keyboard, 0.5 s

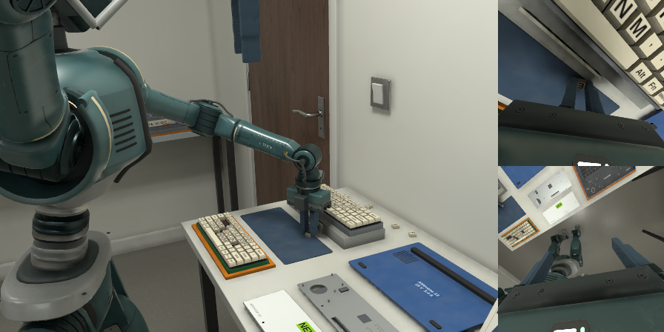R -6 48 600, 0 100 0, 10 0 -99, 110. L 128 583 1153, 0 100 0, 75 0 -66, 17. Base. Camera 599, -2 32 95, 100 6 0

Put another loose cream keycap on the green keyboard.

L> a44 r45 w8 q31 x8
